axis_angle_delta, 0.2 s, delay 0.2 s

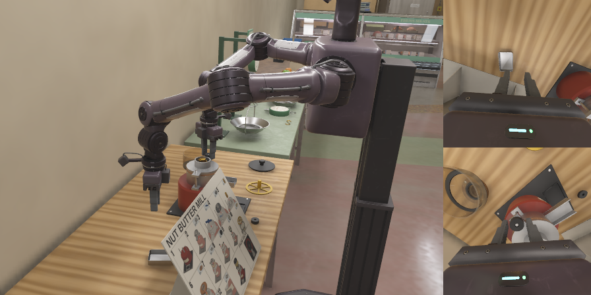R 494 -74 188, 0 0 -100, -83 57 0, 38. L 542 319 174, 0 0 -100, 25 -97 0, 30. Base. Camera 98 1282 780, 23 -90 -37, -97 -26 3

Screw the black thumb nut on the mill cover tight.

right position: -0.1 0.0 -0.1; rotation: 0.00 0.00 1.00 53.4
left position: 0.0 0.0 0.0
base: 0.0 0.0 0.0
